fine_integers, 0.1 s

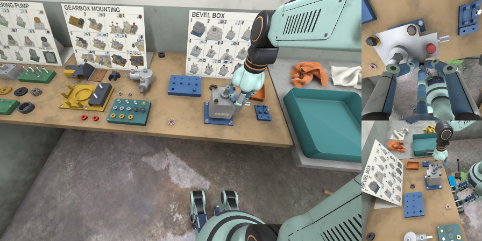R 396 -2 143, 0 0 -100, -76 -65 0, 15, tips 0 -15 147, 13 7 146, -13 8 146. Camera 48 210 560, 53 0 -85, 0 -100 0
39552,-224,14307,-28528,13144,8,1478,0,-1543,14701,1342,747,14611,-1331,771,14630

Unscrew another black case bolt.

39552,-127,14307,-28969,12141,8,503,0,-943,14601,942,547,14611,-931,571,14631
